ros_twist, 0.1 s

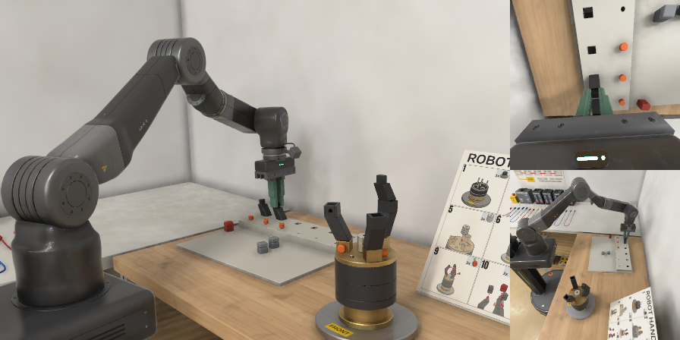R 759 96 75, -1 -3 -100, -100 10 1, 13. Base. Camera -393 -896 466, 72 67 -19, 67 -74 -4

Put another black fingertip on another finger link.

twist: {linear: {x: 0.000, y: 0.001, z: 0.024}, angular: {x: 0.00, y: 0.00, z: 0.00}}
gripper: {position: 0.000}
cmd_vel: {linear: {x: 0.000, y: 0.000}, angular: {z: 0.00}}
